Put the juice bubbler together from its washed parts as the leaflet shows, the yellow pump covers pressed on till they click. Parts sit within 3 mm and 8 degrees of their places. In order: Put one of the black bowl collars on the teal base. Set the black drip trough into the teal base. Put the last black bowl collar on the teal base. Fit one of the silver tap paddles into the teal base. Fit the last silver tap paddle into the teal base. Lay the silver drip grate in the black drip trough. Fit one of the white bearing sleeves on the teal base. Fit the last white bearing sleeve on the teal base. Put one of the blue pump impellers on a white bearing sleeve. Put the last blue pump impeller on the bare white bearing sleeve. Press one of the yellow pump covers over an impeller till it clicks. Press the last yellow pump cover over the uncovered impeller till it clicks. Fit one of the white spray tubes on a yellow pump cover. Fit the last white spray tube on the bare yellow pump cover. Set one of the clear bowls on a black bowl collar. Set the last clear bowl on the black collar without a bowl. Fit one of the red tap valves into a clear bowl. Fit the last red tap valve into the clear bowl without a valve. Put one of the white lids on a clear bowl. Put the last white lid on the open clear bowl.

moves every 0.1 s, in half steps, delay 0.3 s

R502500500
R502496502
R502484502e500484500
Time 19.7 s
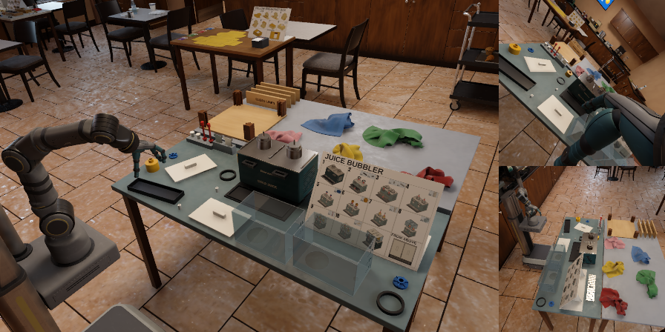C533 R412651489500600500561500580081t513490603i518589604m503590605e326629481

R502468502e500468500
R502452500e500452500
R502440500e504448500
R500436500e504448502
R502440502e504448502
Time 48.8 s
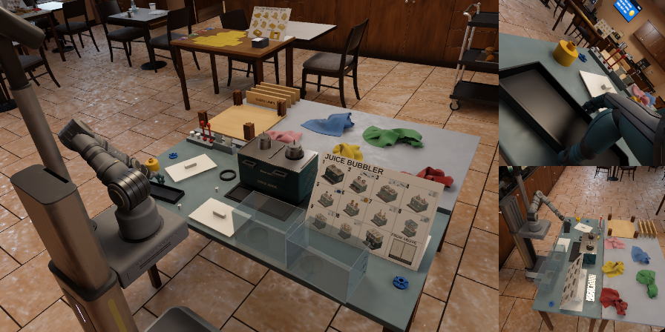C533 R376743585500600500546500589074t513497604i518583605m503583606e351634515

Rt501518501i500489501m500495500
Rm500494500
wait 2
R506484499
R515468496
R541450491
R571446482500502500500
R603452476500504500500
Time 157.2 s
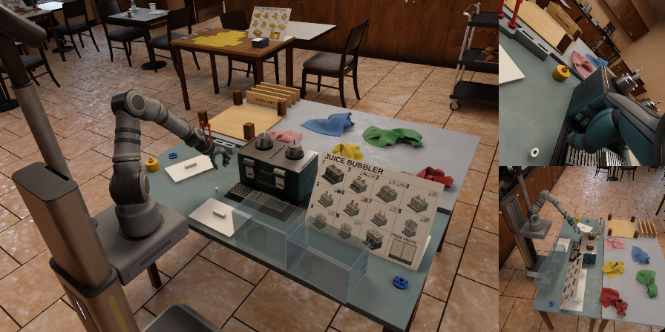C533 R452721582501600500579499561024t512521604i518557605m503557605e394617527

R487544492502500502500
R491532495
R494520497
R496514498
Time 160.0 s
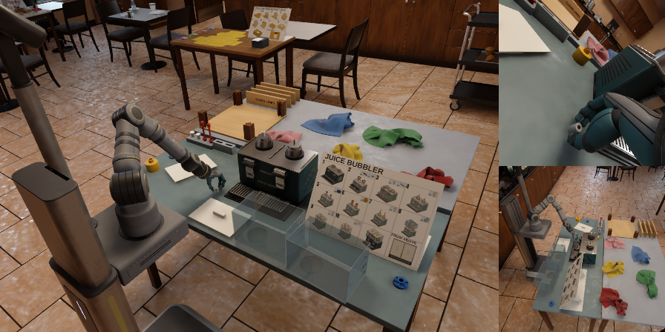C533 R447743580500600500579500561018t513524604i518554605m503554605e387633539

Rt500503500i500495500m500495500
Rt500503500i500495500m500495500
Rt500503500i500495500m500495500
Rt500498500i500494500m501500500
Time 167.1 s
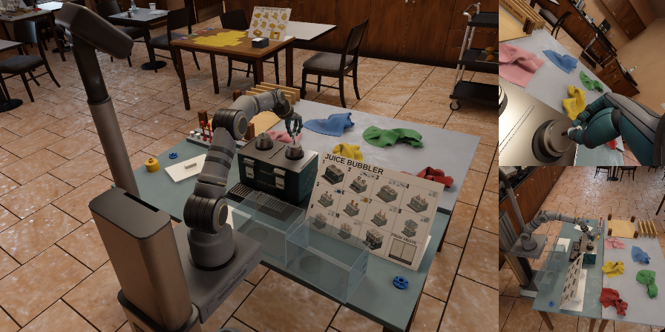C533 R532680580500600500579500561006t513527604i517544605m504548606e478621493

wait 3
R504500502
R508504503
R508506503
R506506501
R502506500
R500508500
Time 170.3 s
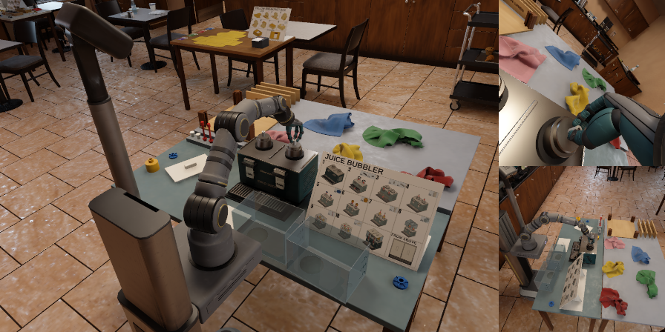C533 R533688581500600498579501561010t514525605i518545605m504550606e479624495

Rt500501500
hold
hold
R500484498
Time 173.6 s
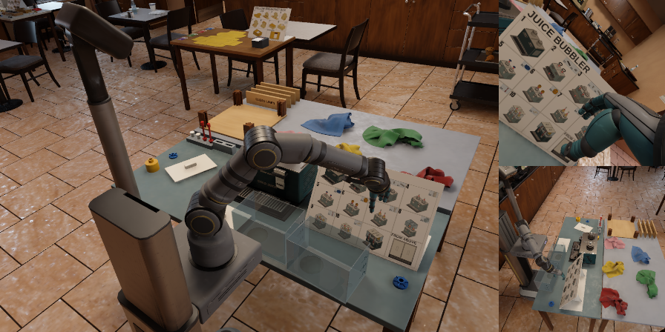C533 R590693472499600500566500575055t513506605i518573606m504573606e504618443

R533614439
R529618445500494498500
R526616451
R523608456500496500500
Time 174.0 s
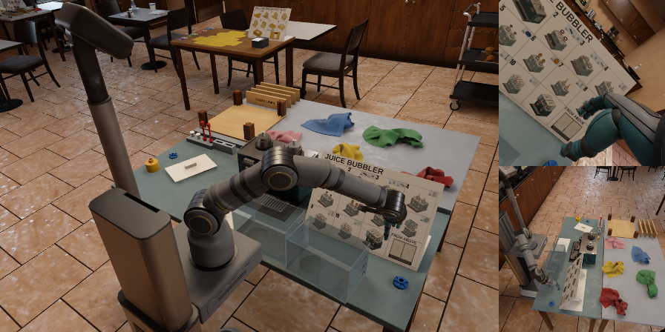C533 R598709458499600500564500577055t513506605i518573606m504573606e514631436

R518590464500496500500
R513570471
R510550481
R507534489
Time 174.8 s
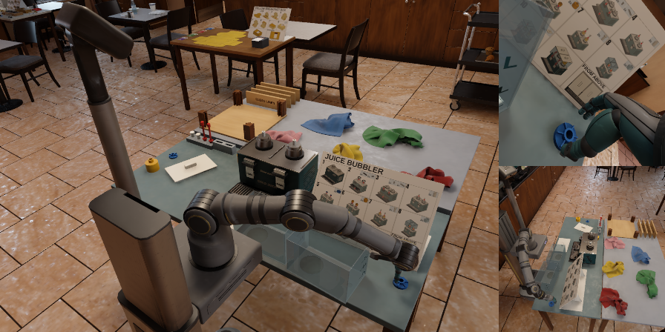C533 R604737446499600501561500579055t513506605i518573606m504573606e522655431

hold
hold
R500500500500498500500
hold
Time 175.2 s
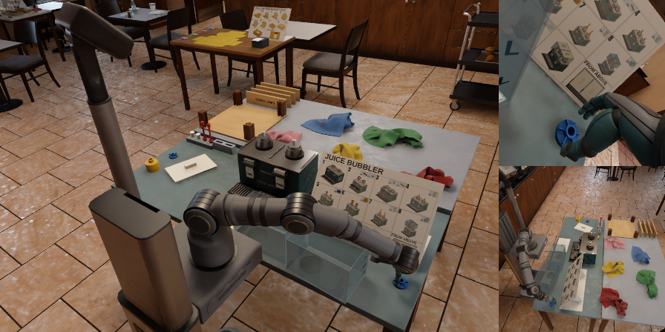C533 R604739446499600501561500579055t513506605i518573606m504573606e522656431

hold
hold
hold
R502514502498500498500
R504528502
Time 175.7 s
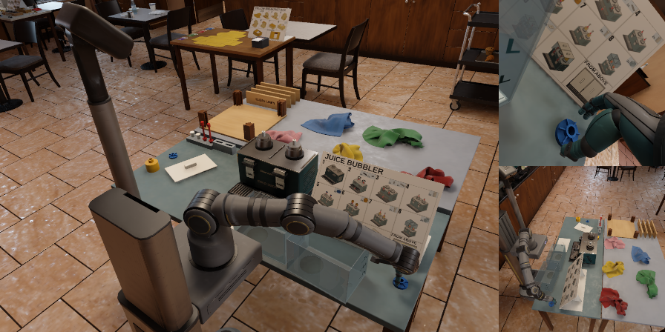C533 R604739446499600501560500580055t513506605i518573606m504573606e522656431

R504536502
R502532500
R500522500
R500516500
hold
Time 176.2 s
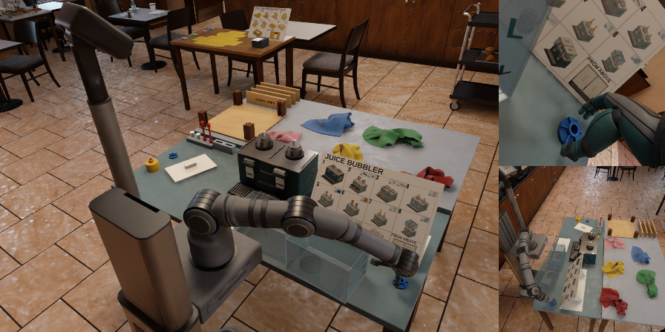C533 R605743446500600500560500580055t513506605i518573606m504573606e522661431

R500504502
hold
Rt500504500i500497500m500495500
hold
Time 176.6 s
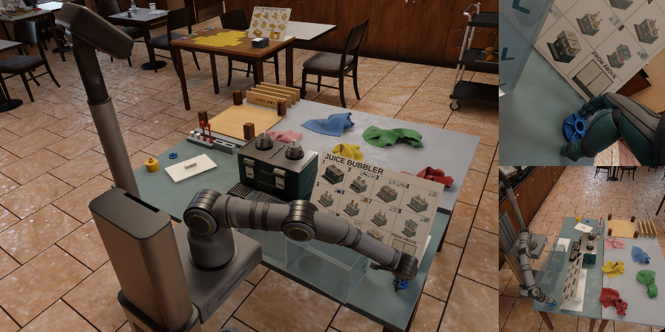C533 R605746446500600500560500580055t513506605i518573606m504573605e522662431

hold
Rt500503500i500497500m500495500
Rt500504500i500497500m500495500
Ri500496500m500495500
Ri500496500m500495500
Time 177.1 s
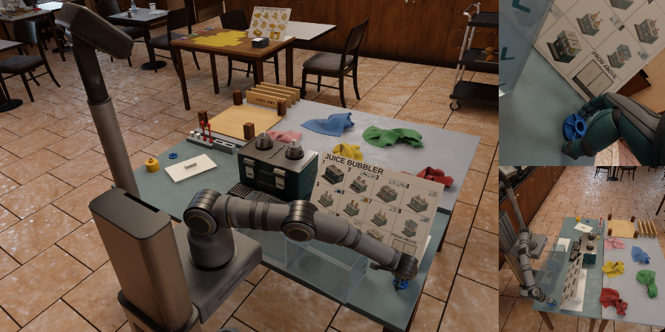C533 R605746446500600500560500580049t513509605i518571606m504569605e522662431

Rt500504500i500495500m500495500
Rt500499500i500494500m500499500
Ri500494500
Rt500502499i500498499m500498499
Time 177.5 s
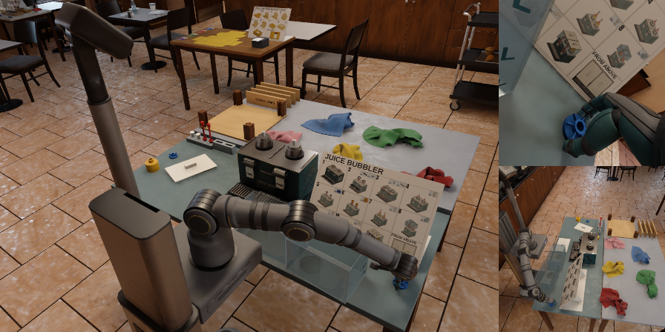C533 R605746446500600500560500580042t513511605i518567606m504565606e522662431

Rt500507499i500497499m500497499
Rt500508499
hold
Ri500496500
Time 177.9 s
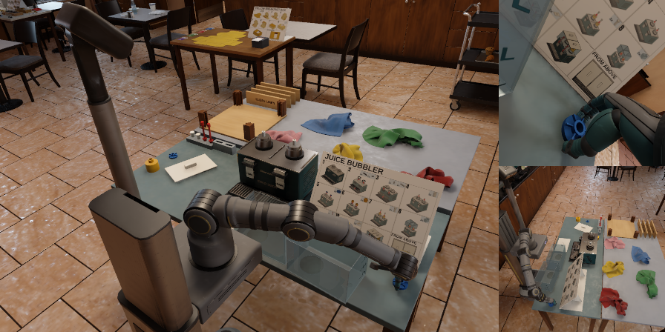C533 R605746446500600500560500580041t513511604i518564605m504564605e522662431

hold
hold
R498484504
R495464507
R490432521
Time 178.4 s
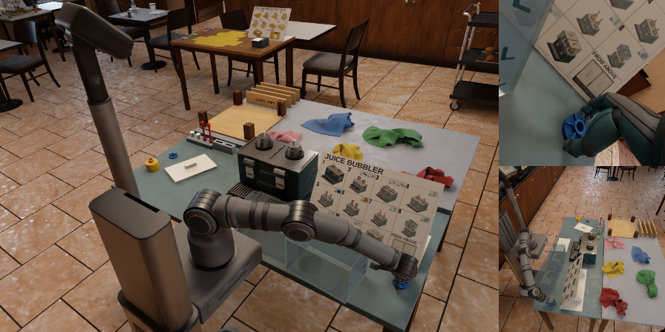C533 R605746446500600500560500580040t513512604i518564606m504564605e522662431

R484408534
R476388548
R471380555
R467380563
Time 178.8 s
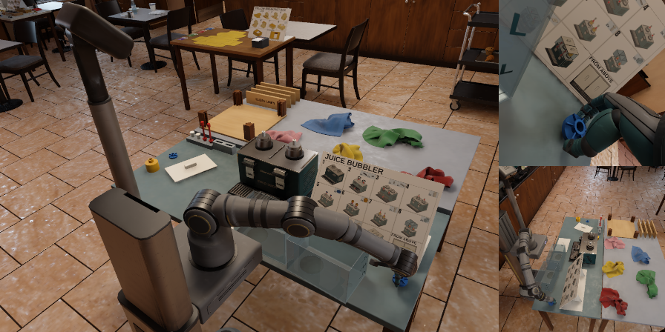C533 R604739447501600500560500580040t513512604i518564606m504564605e521652431

R463384572
R458392582
R453402589
R448414599
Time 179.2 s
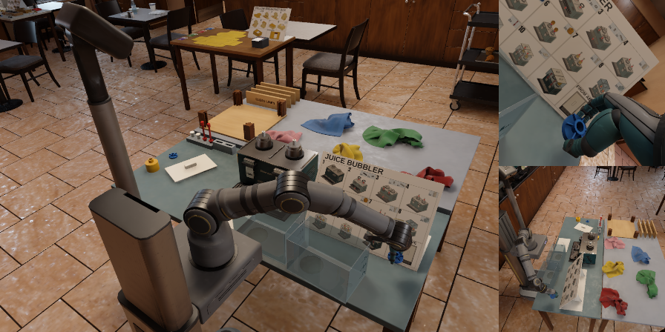C533 R598717458501600500560500580039t513512604i518564606m504564605e515633435

R445424606
R443436612
R440442614
R438448616
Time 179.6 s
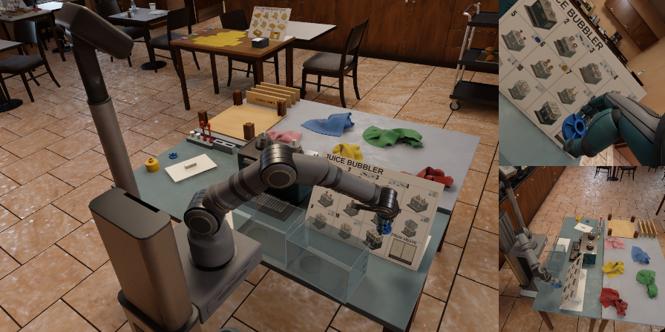C533 R591703472501600500561499580039t513512604i518564606m504564605e506620442

R438450616
R438452618
R440452618500500500500
R440450618
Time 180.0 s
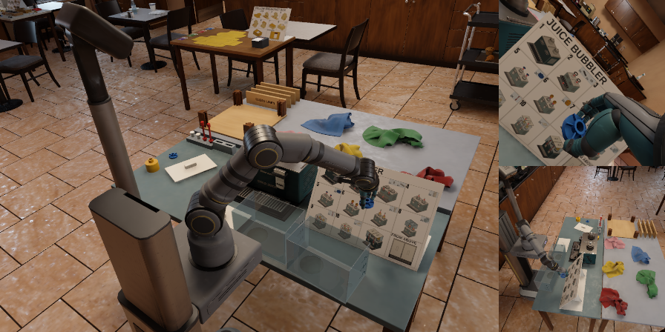C533 R580693491501600500560500580039t513512604i518564606m504564605e498612450

R440452616
R438452616
R438452616t501506500i499496499m500497500
R438450618
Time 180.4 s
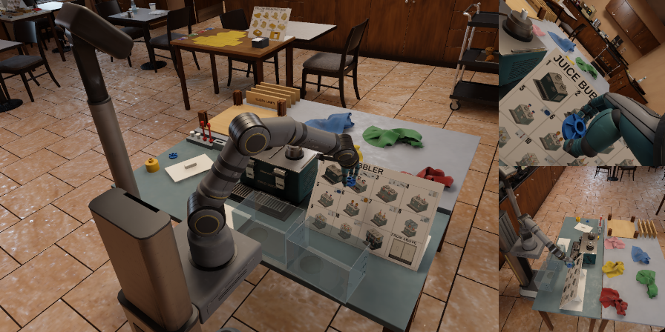C533 R570685511501600500560500580039t513512604i518564606m504564605e490608457

R440450618
R440450618
R440452618
R438456618
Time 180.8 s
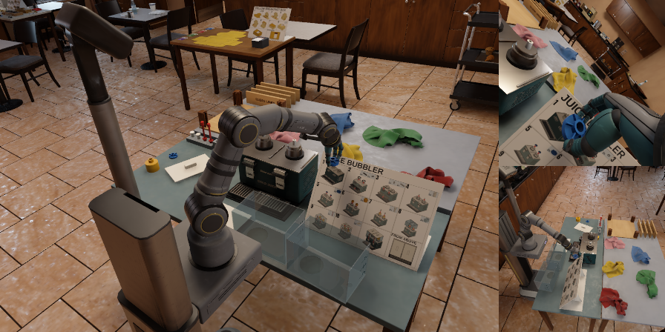C533 R559677531501600500560500580039t513511605i517563605m504563605e485607464

R438462620
R438478620
R438496620
R443528610
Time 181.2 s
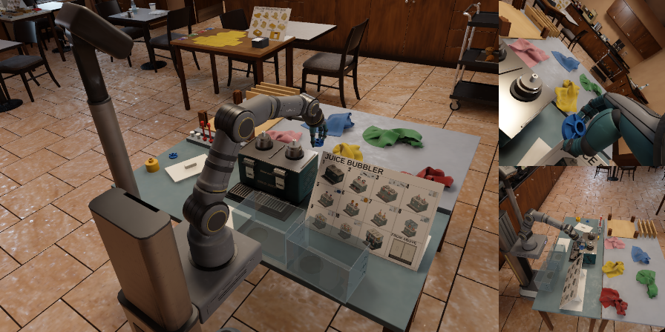C533 R549669551500600500560500580039t513511605i517563605m504563606e483609473

R449554597
R461566572
R474564549
R487550527
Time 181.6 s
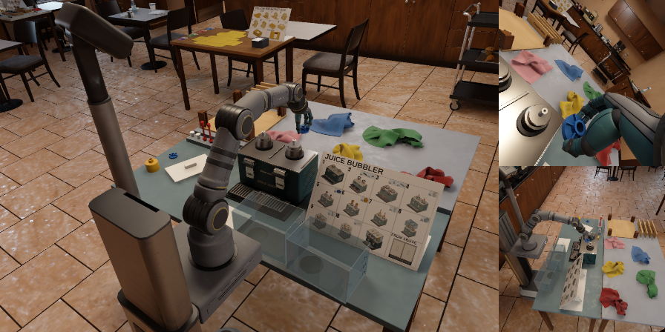C533 R538669571500600500560500580039t514511605i517563605m504563606e482616484

R495538511
R500524504
R500514500
R500506500
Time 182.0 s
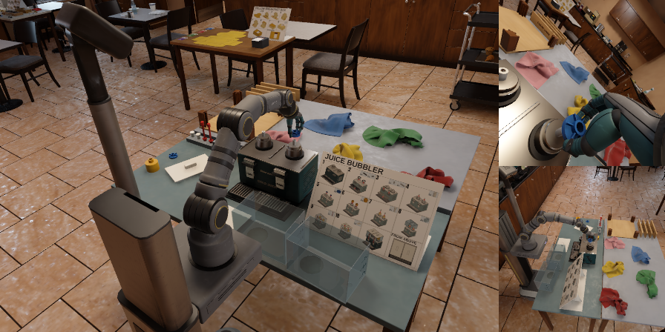C533 R533680580501600500560500580039t514511605i517563605m504563606e482620490

hold
hold
Rt499506499i500497500
hold
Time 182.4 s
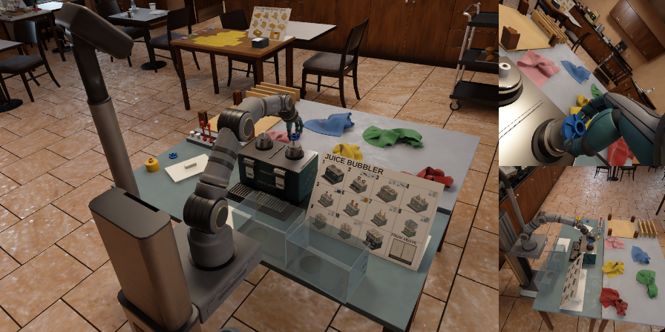C533 R533682580501600500560499580039t514511605i517563605m504563606e482620490

hold
hold
hold
hold
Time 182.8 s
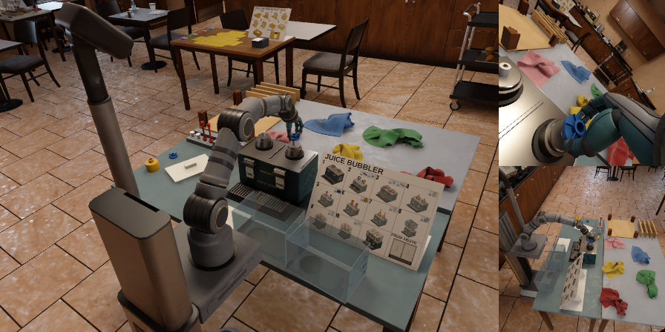C533 R533682580501600500560499580039t513511604i517564606m504563606e482620490

R504502498504500504500
R506504497507500509500
R509506495510500515500
R509506495510500515500
R506504497511500513500
R504504498507500509500
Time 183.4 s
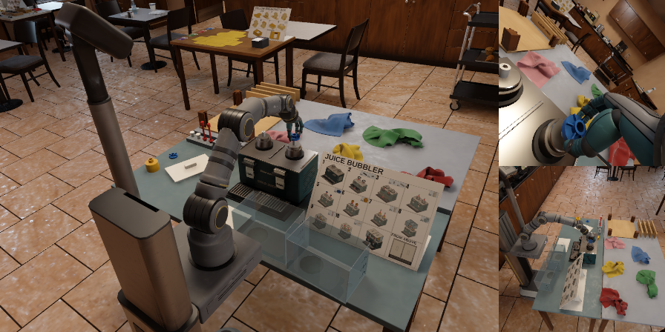C533 R534683580498600502560500580039t513511604i517564606m504563606e484620489

R502504498505500507500
R502506498
R502508498
hold
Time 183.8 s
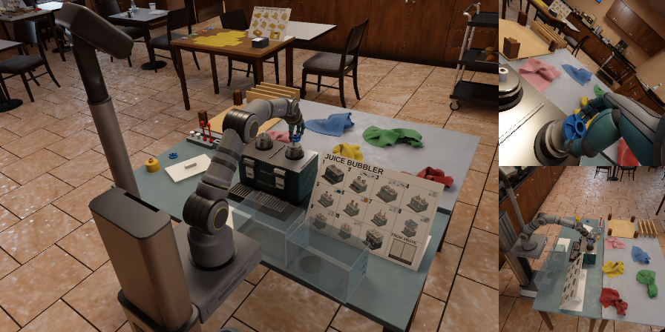C533 R534684580490599508560500580039t513511604i517564606m504563606e487621487

R500504500
R498502502
R496502502498500498500
R496502504496500496500
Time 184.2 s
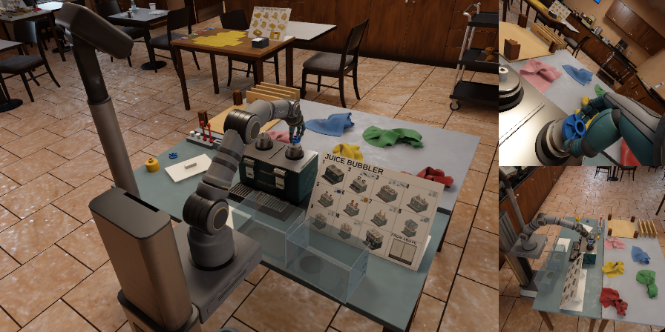C533 R534685580489599508560500580039t513511604i517564606m504563606e487621487

R498502502493500491500
R498502502489500487500
R500502502488500484500
R500502500488500484500
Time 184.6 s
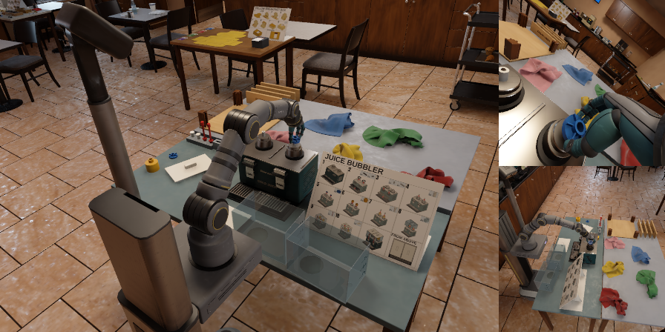C533 R534685580491599507560500580039t513511604i517564606m504563606e486621488

R500502500
hold
hold
hold
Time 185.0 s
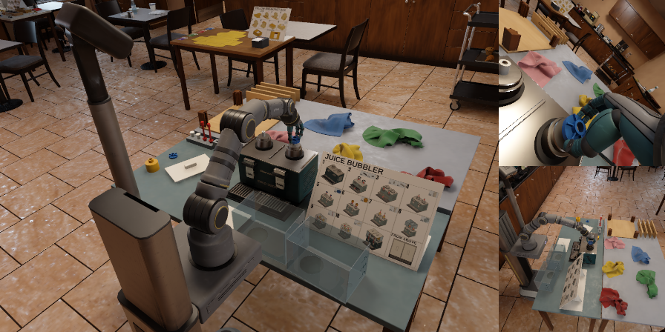C533 R534686580499600501560500580039t513511604i517564606m504563606e483622491

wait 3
R502500500501500494500
R502500500499500492500
R502502498499500492500
R504504496
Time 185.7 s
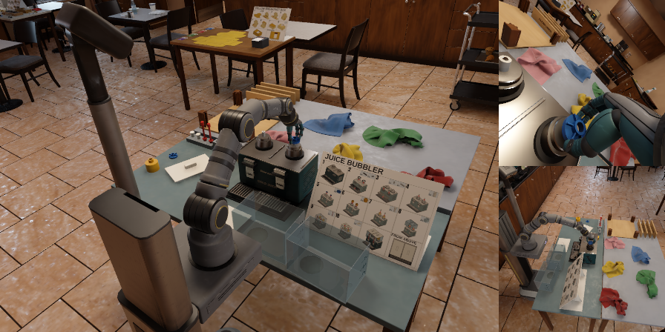C533 R534686580500600500560500580039t513511604i517564606m504563606e482622491

hold
R504504498
R502502500
R500502502
